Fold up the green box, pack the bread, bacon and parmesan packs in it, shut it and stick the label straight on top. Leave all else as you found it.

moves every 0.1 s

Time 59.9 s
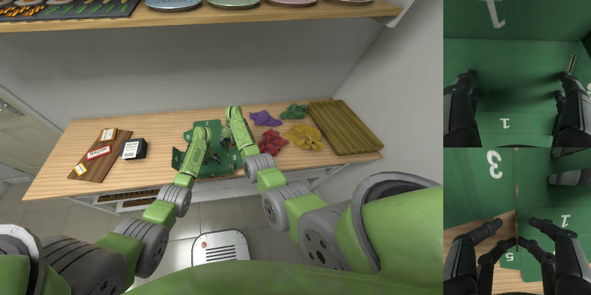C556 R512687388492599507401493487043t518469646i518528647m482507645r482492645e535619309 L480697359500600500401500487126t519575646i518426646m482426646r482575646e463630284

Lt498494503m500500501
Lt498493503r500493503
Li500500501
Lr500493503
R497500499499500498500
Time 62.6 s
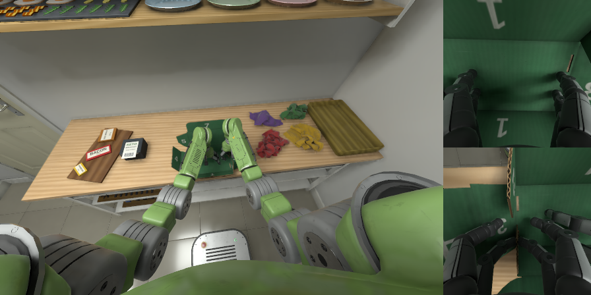C556 R514689364500600500401500487044t518470646i518530647m482507644r482493644e538630290 L480696358499600503401500487126t518569648i518427647m482427647r482570649e463631282

L504460486511500501500
L506452476512501500500t501503500i500500499m500499500r500503499
L508461463511500500500t501507498i500498499m500499499r500507497
L510471454510500500500m500499499r500507497
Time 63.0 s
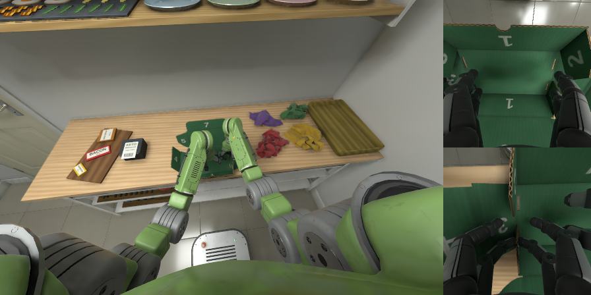C556 R514688364500600501401500487044t518470646i518529647m482507644r482493644e537630289 L482681349499598518401501487126t518570649i518428647m482429648r482569649e461636266

L512484448508500499500t500504498m500497498
L512496444506500499500t500502499r500502499
L512505443506500499500
L511509444506500499500
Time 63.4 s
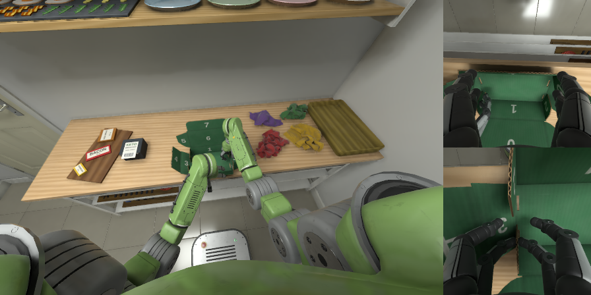C556 R514688364500600500401500487044t518470646i518530647m482507644r482493644e538630290 L487677328500596529401503488126t518574647i518426647m482426646r482573647e455641244

L510519454505500498500
L509534472504500497500
L509547487504499496500
L508553495504499495500
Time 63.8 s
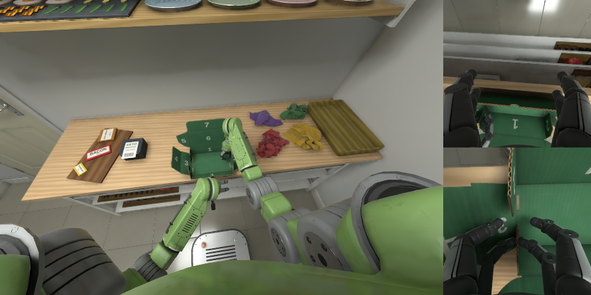C556 R515688364500600500401500487044t518470646i518530647m482507644r482493644e538630290 L491693316503593536401509487126t518574647i518426647m482426646r482574647e447643230

L506544498504500495500
L503523498
hold
hold
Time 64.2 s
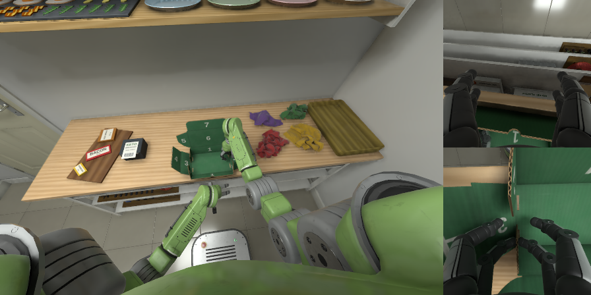C556 R514688364500600501401500487044t518470646i518530647m482507644r482493644e538630290 L493701315507592538402512488126t518574647i518426647m482426646r482574647e445644228

hold
L500500500
L500500501
L500499509
L499497517500499500500
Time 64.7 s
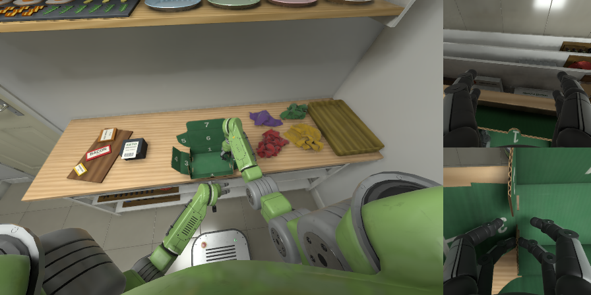C556 R515688364500600501401500487044t518470646i518530647m482507644r482493644e538630290 L493701318507592539402512488126t518574647i518426647m482426646r482574647e446644228

L499491518
L499484514499500500500
L499480513497500500500
L499480515496500500500
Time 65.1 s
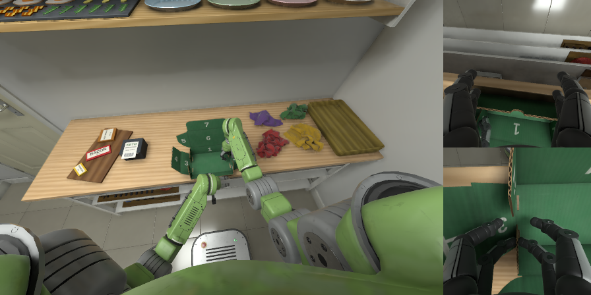C556 R514688364500600501401500487044t518470646i518530647m482507644r482493644e538630290 L492695324507593536402512487126t518574647i518426647m482426646r482574647e450645234

L499484518495501500500
L499487521494501499500
L499490523493501499500
L499493523494500499500
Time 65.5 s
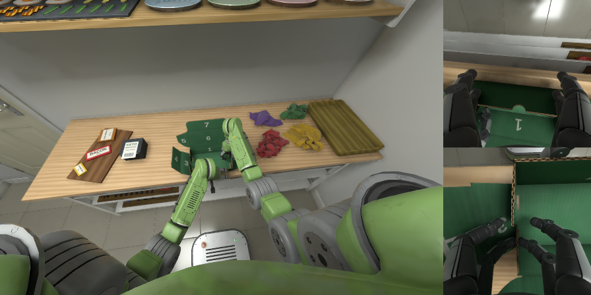C556 R514688364500600501401500487044t518470646i518530647m482507644r482493644e538630290 L491690333509596527402512487126t518574647i518426647m482426646r482574647e455643244

L500496515496500500500
L500498506
Lm500499500
hold
Rt500509500i500492500
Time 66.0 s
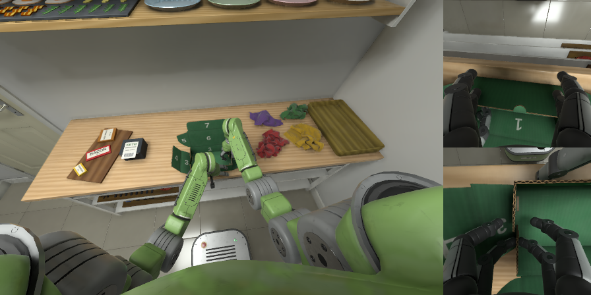C556 R515689364500600501401500487044t518470646i518530647m482507644r482493644e538630290 L491690335509596525402512487126t518574647i518426647m482427647r482574647e457643249

Rt500520499i500485498r500510495
Rt500524496i500482495m500489494
Rt500524493i500482494 Lm500498500
Rt500519493i500483493
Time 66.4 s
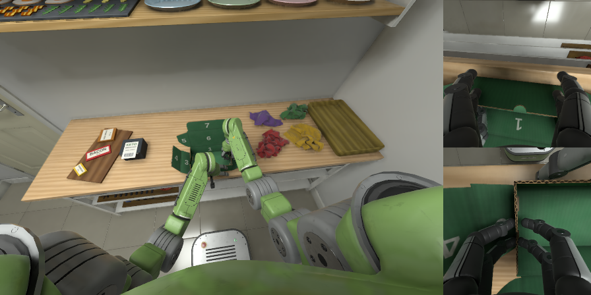C556 R515689364500600500401500487007t518491644i518514644m482507644r482492644e538630290 L491690335509596525402512487126t518574647i518426647m482427647r482574647e457643249

Ri500485493m500490494r500510494
Rt500518490i500483491 Lm500498499
Rt500523487
hold
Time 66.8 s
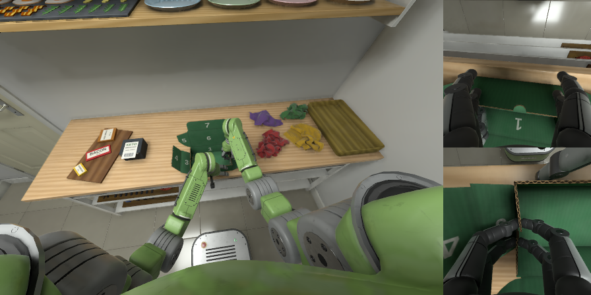C556 R515689364500600500401500487000t518499643i518512643m482507643r482492643e538630290 L491689335509596525402512487126t518574647i518426647m482427647r482574647e457643249

Lm500498498
Rt500518488i500478489m500490494
hold
Rr500509494 Lm500497499
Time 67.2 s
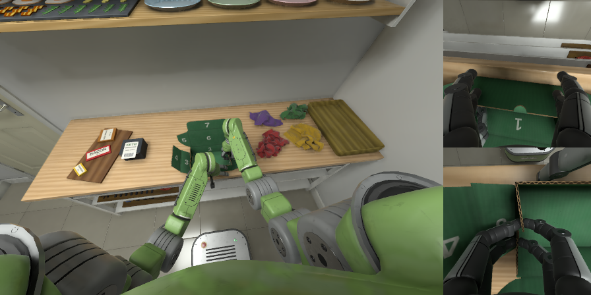C556 R515689364500600500401500487000t518502642i518515643m482507643r482492643e538630290 L491690335509596525402512487126t518574647i518426647m482427646r482574647e457643249

L498500496t500497500i500503500m500502500r500497500
L488500484500501498500t500491500i500509500m500508500r500491500
L475501473500502496500t500488500i500511500m500512500r500488500
L461501475499502495500t500490500i500511500m500512500r500489500
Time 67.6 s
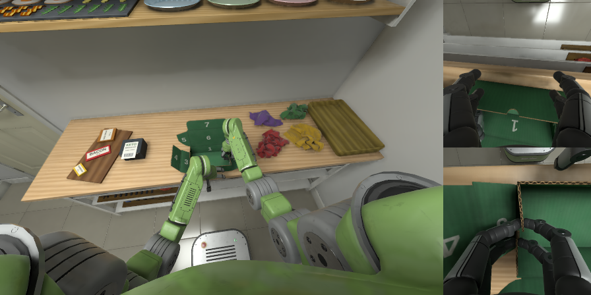C556 R514689363500600500401500487000t518502642i518515643m482506642r482492642e537630289 L486690330512596525402515489115t518565647i518434647m482435647r482565647e453643242

L451501485498501494500t500493500i500511500m500511500r500489500
L447500491497500493500t500494500i500511500m500512500r500489500
L447500493497500493500t500495500i500511500m500512500r500489500
L448499495498501495500t500494500i500511500m500512500r500489500
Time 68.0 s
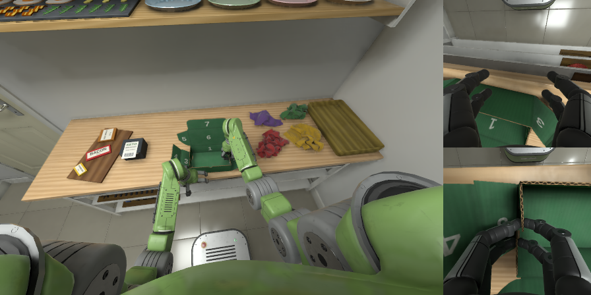C556 R515689364500600500401500487000t518502642i518515643m482506642r482492642e538630290 L466690325522595522404525489093t518556647i518447647m482449647r482552647e452643236

L448499495498501496500t500493500i500511500m500512500r500489500
L448498495498500498500t500492500i500511500m500512500r500489500
L447498496498500499500t500491500i500511500m500511500r500488500
L447498497t500491500i500510500m500505500r500495500
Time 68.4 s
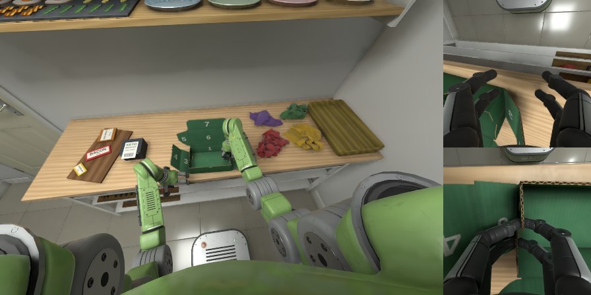C556 R515689364500600500401500487000t518502642i518515643m482506642r482492642e538630290 L444689323527594519405529490071t518547647i518460647m482463647r482539647e451642239

L447498498499500499500t500491500i500505500m500504500r500495500
L448497498498500499500t500491500i500504500r500497500
L451497500t500497499i500506499m500506499r500494499
L461496512498501499500t500486497i500523494m500523494r500477494
